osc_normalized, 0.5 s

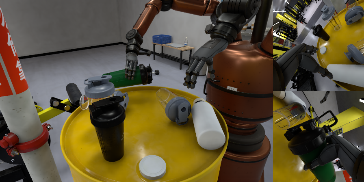R 604 -167 972, 31 19 -93, 43 85 31, 75, tips 14 -12 102, 17 76 106, 3 75 106, -10 75 103. L 552 181 1058, 0 0 -100, -100 0 0, 81, tips 13 10 103, 18 -89 104, 3 -89 105, -11 -90 102. Camera 924 511 1251, -40 -81 -43, -88 47 -6

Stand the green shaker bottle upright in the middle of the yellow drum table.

[0.023, 0.280, 0.463, 0.397, 0.303, -0.259, -0.50, -0.010, -0.017, 0.000, 0.000, 0.000, 0.000, 0.000, 0.000, 0.000, 0.000, 0.000, 0.000, 0.000, 0.000, 0.000, 0.000, 0.000, 0.000, -1.00, 0.000, 0.000, 0.000, 0.000, 0.000, 0.000, 0.000, 0.000, 0.000, 0.000, 0.000, 0.000]
